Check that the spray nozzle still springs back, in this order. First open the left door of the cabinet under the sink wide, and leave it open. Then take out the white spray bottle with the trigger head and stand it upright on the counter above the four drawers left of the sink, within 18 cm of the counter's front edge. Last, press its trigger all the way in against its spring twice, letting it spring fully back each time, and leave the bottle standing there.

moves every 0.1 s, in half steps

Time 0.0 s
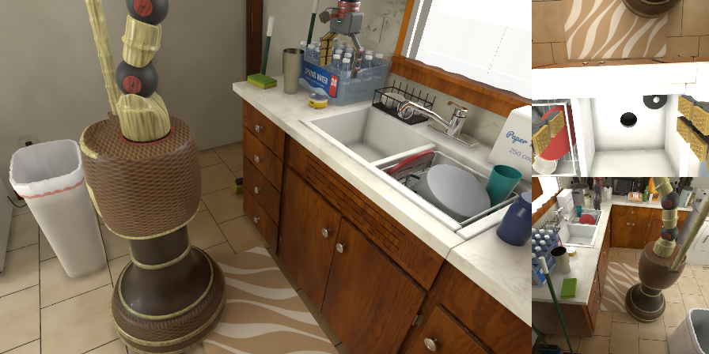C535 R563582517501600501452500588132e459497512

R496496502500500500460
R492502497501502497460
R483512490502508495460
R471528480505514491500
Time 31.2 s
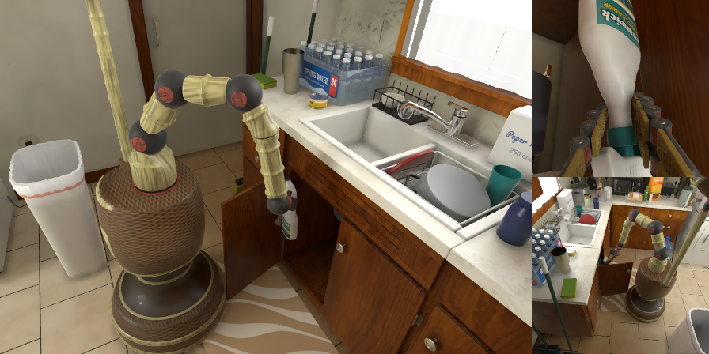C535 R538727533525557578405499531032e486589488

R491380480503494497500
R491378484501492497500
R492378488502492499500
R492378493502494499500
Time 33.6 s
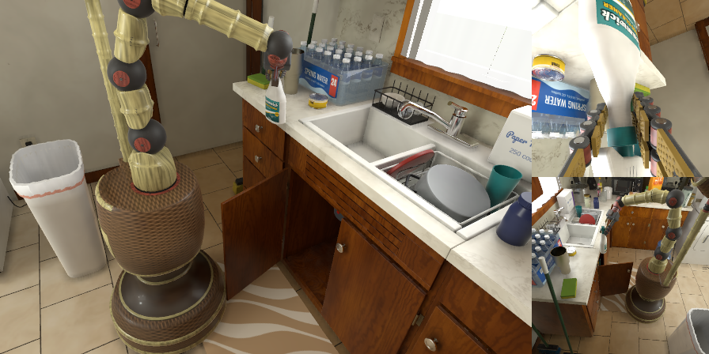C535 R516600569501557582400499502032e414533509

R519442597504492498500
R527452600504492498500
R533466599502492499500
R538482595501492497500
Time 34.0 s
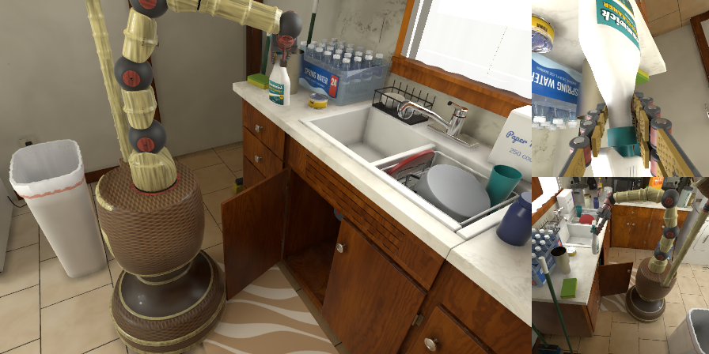C535 R521591590496557582400499496032e422534513

R538498586502494499500
R534512572504494498500
R528526553502496499500
R521536537502498499500
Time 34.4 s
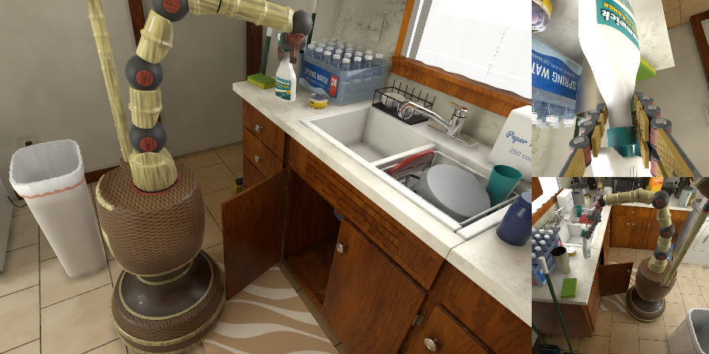C535 R528594606492557582400500491032e434537519

R513538520
R507534510502498499500
R505524502
R504508498500500500500
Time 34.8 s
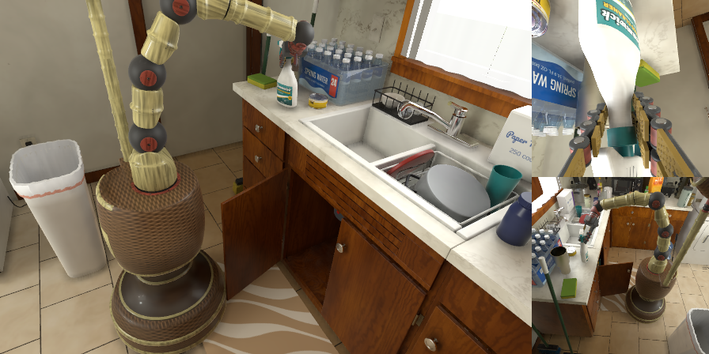C535 R530602610491556582401500490032e439539521

hold
hold
hold
hold
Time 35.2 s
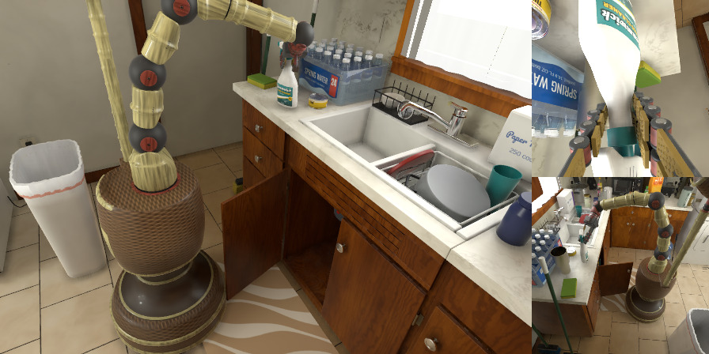C535 R530602610492557582400500490032e439539521

hold
R499492494
hold
R498492495
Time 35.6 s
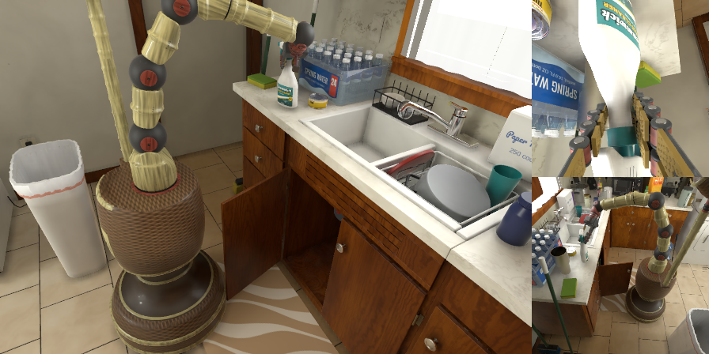C535 R530602609492557582400500490032e439539521

hold
hold
R498494496
R498498496500500504500
R498500496500500509500
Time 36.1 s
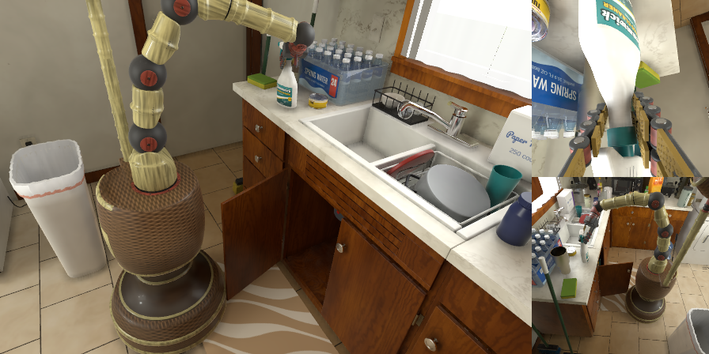C535 R530603609490557582401497490032e439539521

R498504496
R498504496
R498504496
R498504496
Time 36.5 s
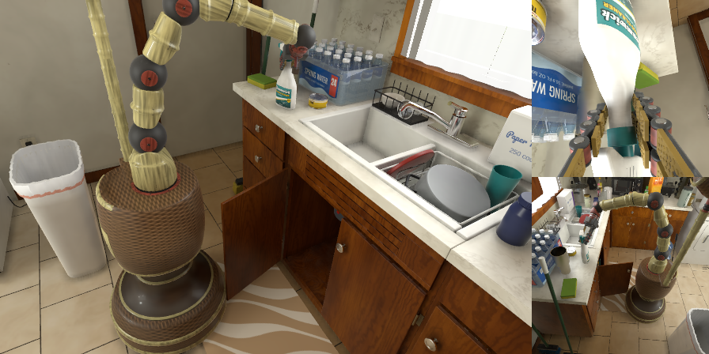C535 R530604609489556582401496490032e440539521

R499494498
R499494498
hold
hold
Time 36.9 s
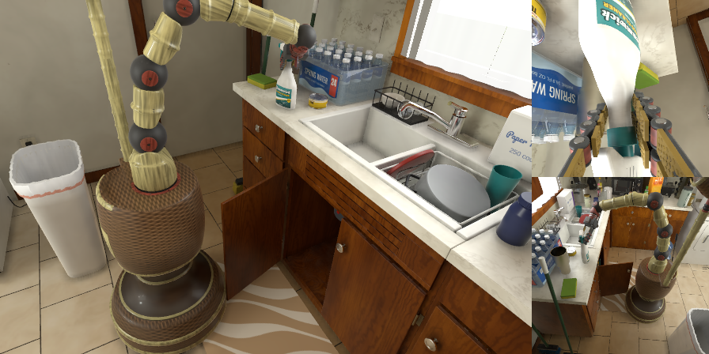C535 R530604609489556582401495490032e441540521

hold
hold
R499498498500500500513
hold
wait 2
